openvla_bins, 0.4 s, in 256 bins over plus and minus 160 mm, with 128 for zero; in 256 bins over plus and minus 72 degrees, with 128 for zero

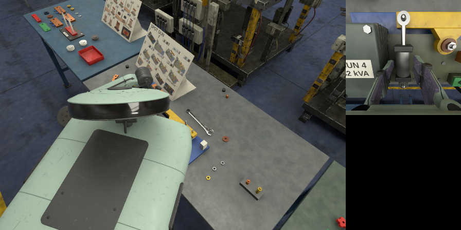R -126 -17 1180, 0 61 79, 65 60 -47, 48. Base. Camera 1005, 0 -62 -79

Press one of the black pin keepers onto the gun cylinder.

185 94 106 128 124 122 102 128 128 128
